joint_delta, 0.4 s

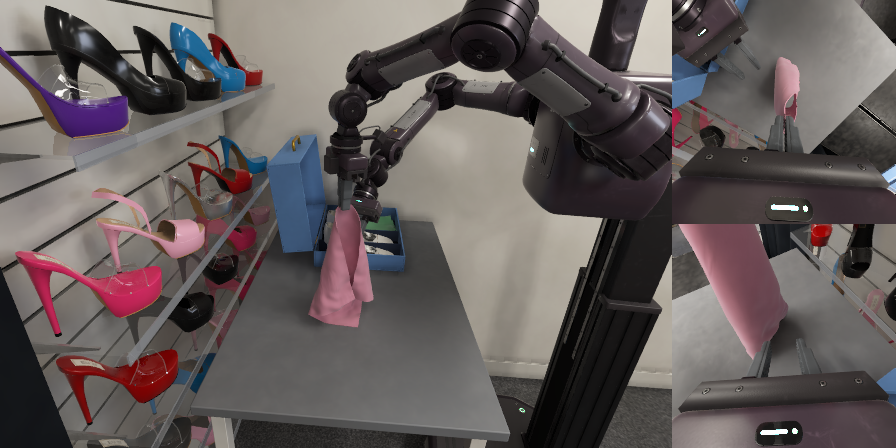R joints 94 36 -124 94 -14 10 81, 556 -13 164, 24 66 -71, 94 -33 0, 36. L joints 123 14 -126 83 -67 35 11, 552 95 310, 0 0 -100, -58 81 0, 2. Torso joints 809. Base. Camera 436 890 629, 15 -90 -42, -98 -18 2

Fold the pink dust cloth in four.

L511493514472465520549498 B500500500
